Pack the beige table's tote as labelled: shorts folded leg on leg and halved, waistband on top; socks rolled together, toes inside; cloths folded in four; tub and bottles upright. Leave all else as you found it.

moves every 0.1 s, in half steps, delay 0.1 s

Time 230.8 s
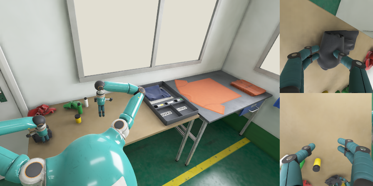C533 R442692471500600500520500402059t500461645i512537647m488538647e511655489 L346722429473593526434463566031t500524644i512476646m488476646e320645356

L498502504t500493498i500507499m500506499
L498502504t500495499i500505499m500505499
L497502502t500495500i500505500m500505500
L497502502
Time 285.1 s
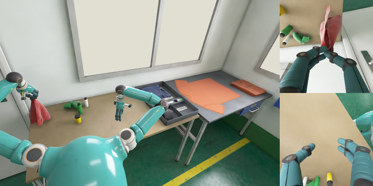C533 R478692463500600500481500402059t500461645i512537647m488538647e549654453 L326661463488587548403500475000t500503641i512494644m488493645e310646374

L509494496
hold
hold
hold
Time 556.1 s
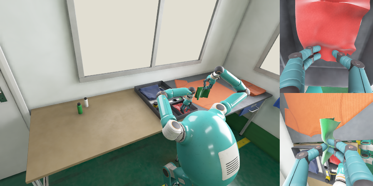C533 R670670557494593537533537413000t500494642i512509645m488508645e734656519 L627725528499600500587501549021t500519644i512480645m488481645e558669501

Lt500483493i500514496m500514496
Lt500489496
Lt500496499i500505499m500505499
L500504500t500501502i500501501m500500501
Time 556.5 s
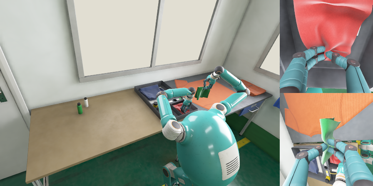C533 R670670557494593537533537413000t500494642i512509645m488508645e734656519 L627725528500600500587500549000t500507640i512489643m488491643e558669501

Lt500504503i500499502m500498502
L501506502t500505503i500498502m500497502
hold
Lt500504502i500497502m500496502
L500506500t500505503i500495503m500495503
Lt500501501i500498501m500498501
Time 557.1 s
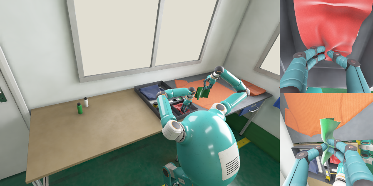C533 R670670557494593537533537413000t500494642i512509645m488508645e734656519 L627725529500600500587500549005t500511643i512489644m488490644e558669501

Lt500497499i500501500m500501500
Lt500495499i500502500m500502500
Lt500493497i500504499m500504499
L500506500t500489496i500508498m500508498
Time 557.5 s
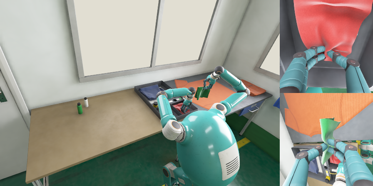C533 R670670557494593537533537413000t500494642i512509645m488508645e734656519 L627725528500600500587500549001t500509643i512490644m488491644e558669501

Lt500486493i500511496m500511496
Lt500484492i500513495m500513495
Lt500483491i500513495
Lm500513495
Li500514495
Lt500483491i500514494
Lm500514494
hold
hold
hold
L498506501
hold
Li500514494
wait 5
L498494501
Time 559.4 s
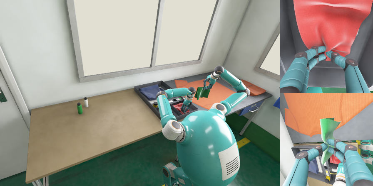C533 R670670557494593537533537413000t500494642i512509645m488508645e734656519 L627725529500600500587500549000t500508643i512491645m488492644e558669501

L498486501
L500474503t500484491i500513494
L500462503m500513494
L498458501i500513494
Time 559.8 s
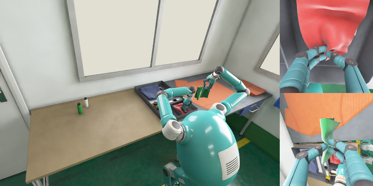C533 R670670557494593537533537413000t500494642i512509645m488508645e734656519 L627719529500600500587500549000t500506642i512493644m488494644e558666501

L497458502499498498500
L498458504
L498460504500500500500t500484491
L500460503
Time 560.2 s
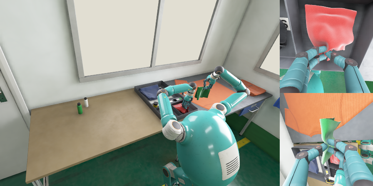C533 R670670557494593537533537413000t500494642i512509645m488508645e734656519 L627711529500600499587500550000t500506642i512493644m488494644e558661500

L500458503
L497458502504500499500
L497460502507500500500
L497460502509500499500
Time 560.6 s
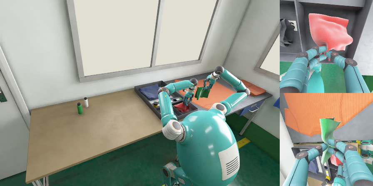C533 R670670557494593537533537413000t500494642i512509645m488508645e734656519 L626702530500600502587499549000t500506642i512493644m488494644e559656499

L497458502510500500500
L497460502510500500500
L497460502512500499500
L496460501512500499500
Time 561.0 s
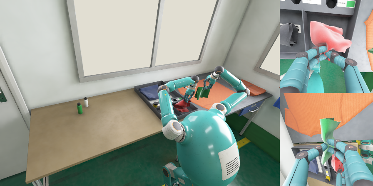C533 R670670557494593537533537413000t500494642i512509645m488508645e734656519 L625693531501600509587495549000t500506642i512493644m488494644e557651497

L496458501510500500500
L494458502509500499500
L494462502509500499500
L496472501507500500500
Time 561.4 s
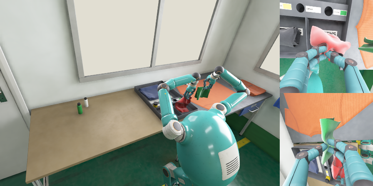C533 R670670557494593537533537413000t500494642i512509645m488508645e734656519 L624683531502598518587489548000t500505642i512493644m488494644e556645495

L498482501506500501500
hold
L500498500
hold
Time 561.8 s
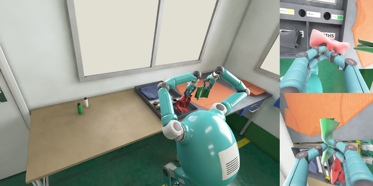C533 R670670557494593537533537413000t500494642i512509645m488508645e734656519 L624681531502598520587488548000t500505642i512493644m488494644e556644494

hold
hold
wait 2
L500488500502500499500
L498476501506500498500
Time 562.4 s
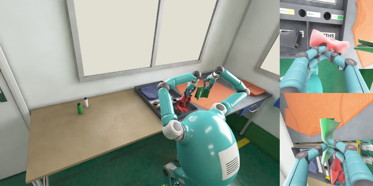C533 R670670557494593537533537413000t500494642i512509645m488508645e734656519 L624680531502598521587488548000t500505642i512493644m488494644e556644494

L496462501510500500500
L494452499512500499500
L494448499513500498500
L492448499514500499500
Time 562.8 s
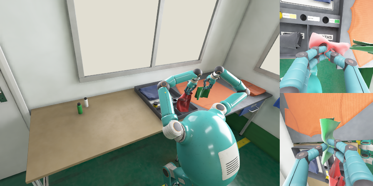C533 R670670557494593537533537413000t500494642i512509645m488508645e734656519 L623670532503596529587483547000t500505642i512493644m488494644e554638491

L489448498514500499500
L487448499516500498500
L486450498516500498500
L483450497516500498500
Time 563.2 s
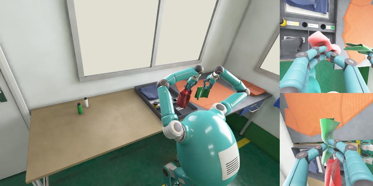C533 R670670557494593537533537413000t500494642i512509645m488508645e734656519 L621660532504592539586477545000t500505642i512493644m488494644e551633487

L479454495516500501500
L475456493514500505500
L471458491512498506500
L467462489511498505500i500513494
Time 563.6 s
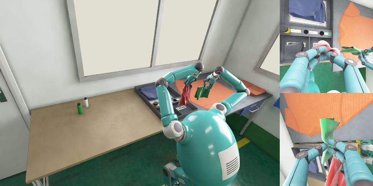C533 R670670557494593537533537413000t500494642i512509645m488508645e734656519 L615648530502587550587474542000t500505642i512493644m488494644e548628483

L462466488509498506500
L459470485509498506500
L458472483511498505500
L457478485511498505500
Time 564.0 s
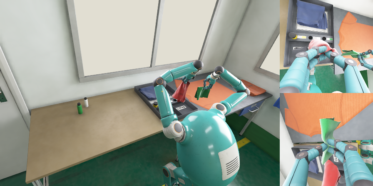C533 R670670557494593537533537413000t500494642i512509645m488508645e734656519 L606641527499582557587473541000t500505642i512493644m488494644e541625478

L454486484509498506500
L451492484508498507500
L451496484503498508500
L451498484501498509500
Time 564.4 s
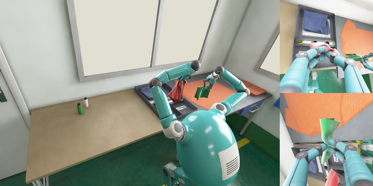C533 R670670557494593537533537413000t500494642i512509645m488508645e734656519 L596639525495579561588474541000t500505642i512493644m488494644e533625473

L451500484500498507500
L451502481499498506500
L451502481500498507500
L450500482500498507500
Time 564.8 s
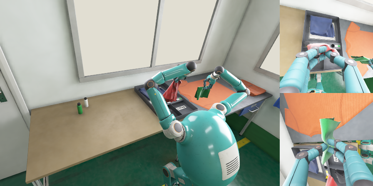C533 R670670557494593537533537413000t500494642i512509645m488508645e734656519 L585639521490578561588479542000t500505642i512493644m488494644e525627469

L451498484499496506500
L451500484499496506500
L451500484500498507500
L450500482500498507500
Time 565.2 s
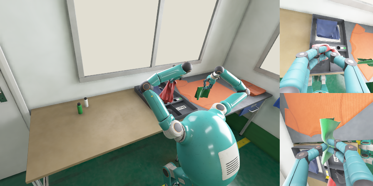C533 R670670557494593537533537413000t500494642i512509645m488508645e734656519 L574639517485577561588483544000t500505642i512493644m488494644e518628463

L450500482499498508500
L451500484499498508500e472504466
L451500487500498507500e471500457
L451500487500498507500e473498453
